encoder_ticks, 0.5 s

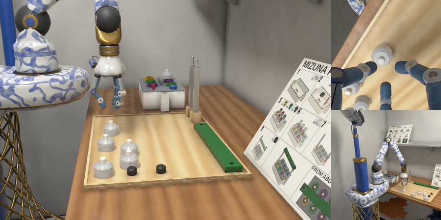R joints -2 31 -46 135 46 31 -89, 309 -201 106, 0 0 -100, 99 13 0, 32, tips 0 -24 146, 21 12 147, -21 12 146. Torso joints 585. Base. Camera 315 -1283 394, 14 95 -28, 99 -15 0
2027,2400,1523,3583,2576,2403,1034,32,0,-24,146,21,12,147,-21,12,146,585,0,0,2048

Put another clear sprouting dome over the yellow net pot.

2074,2423,1550,3583,2627,2380,965,32,0,-23,146,20,12,146,-21,12,147,586,0,0,2048
